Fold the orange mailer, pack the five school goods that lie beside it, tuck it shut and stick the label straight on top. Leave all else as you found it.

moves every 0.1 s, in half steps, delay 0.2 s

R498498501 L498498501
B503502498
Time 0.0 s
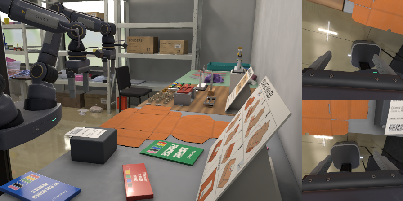C513 R432551491500600500485500401110e361467467 L444546590500600500485500401110e374466617

B512509493
R500500500 L500500500 B523517487
B535525482
B543530477
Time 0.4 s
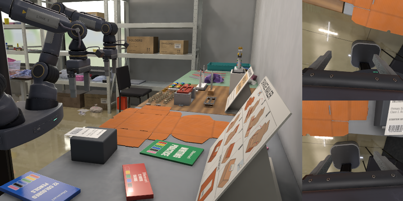C513 R434550491500600500484500401110e363467468 L448545590500600500484500401110e377466618

B548534474
B550535472
B550535472
B546532475
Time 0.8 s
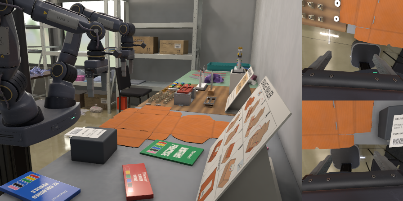C513 R451551494500600500477500403110e377467476 L471546592500600500477500403110e400466624

B537526480
B528520485
B517512491
hold
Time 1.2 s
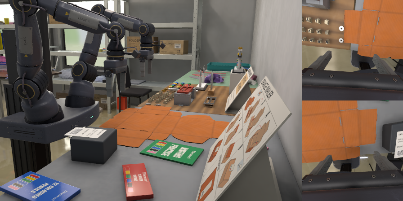C513 R467551496500600500470500405110e392467483 L495546592500600500470500405110e426466629

hold
hold
hold
hold
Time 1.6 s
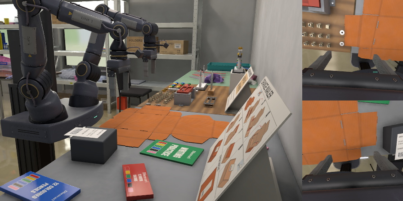C513 R469550496500600500469500405110e396466484 L497545592500600500469500405110e432466630

hold
hold
R488508509497486497460 L499508485500506500500
R479518518492470496460 L501520468500514500500
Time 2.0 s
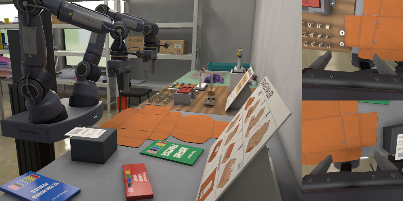C513 R469551496500600500469500405110e396467484 L498546592500600500469500405110e433466630

R477522524492464495460 L502524461500518500500
R478520521492464495500 L503524463500518500500
R476520522492464495460 L502524461500518500500
R477520524492464496460 L502524461500516500500
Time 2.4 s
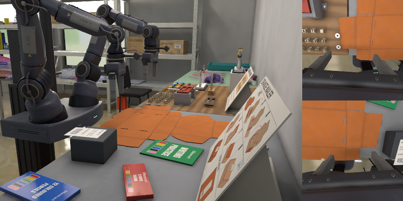C513 R466554500503600495489496401092e394466485 L498550586500600500460500408110e436466628

R475520524492464496460 L502524461499516498500
R477520524492464495460 L502524461499518498500
R477522524492464495460 L500522461500518500500
R477522524492464495460 L502522461500518500500
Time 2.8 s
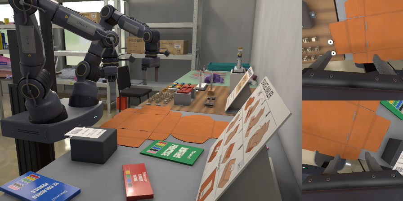C513 R461559505508599491515490402057e392465485 L499555578500600500449500414110e442468624

R477520524492466495464 L503524463500516500500
R476520522492466495500 L503524463499516498500
R477520524492466496500 L503522463499516498500
R477520524492464496500 L502522461500518500500
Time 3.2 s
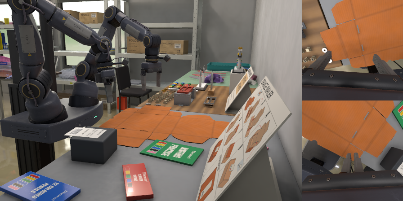C513 R457564510515598487539482410000e390465486 L500560569500600501439500421110e448469619

R477520524492464495500 L502524461500518500500
R477522524492464495500 L500524461498516501500
R478520526492464496500 L501522463498516501500
R478520526492464496500 L503524463499516498500
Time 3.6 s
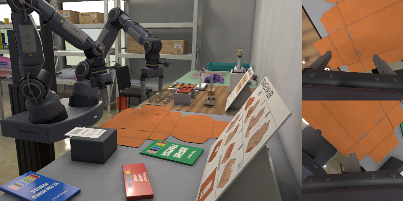C513 R452568514522597486561475424000e389465486 L501566561500600501429500430110e454472614

R478520526492464495500 L503524463499518498500
R478520526492466495500 L503522463500518500500
R478520526492466495500 L503522463500516500500
R478522526492464496500 L502524461500516500500
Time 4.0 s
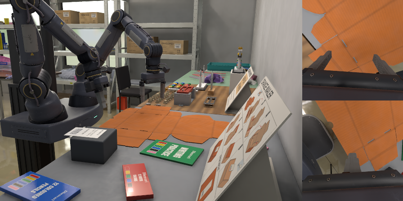C513 R448573520528595487577469445000e389464487 L502571553500600500421500439110e459475608

R478522526492464496500 L502524461499518498500
R477520524492466496500 L501524463499516498500
R485512516494478496500 L500514478500510500500
hold
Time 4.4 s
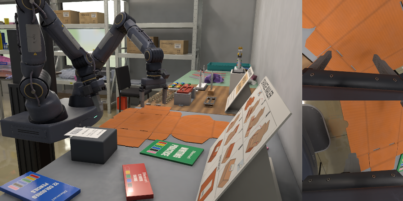C513 R444578525534593489588464468000e392464489 L503576544500600500414500449110e464479602

L498498501
hold
hold
hold
hold
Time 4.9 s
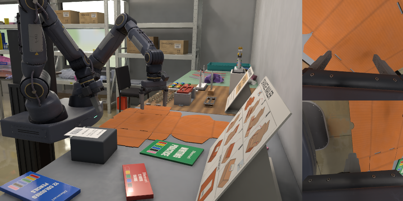C513 R443579526536593490589462474000e394464491 L503577543500600500412500452110e466480600

L498496501
hold
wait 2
R503532507 L498538501
R507568512 L498572501
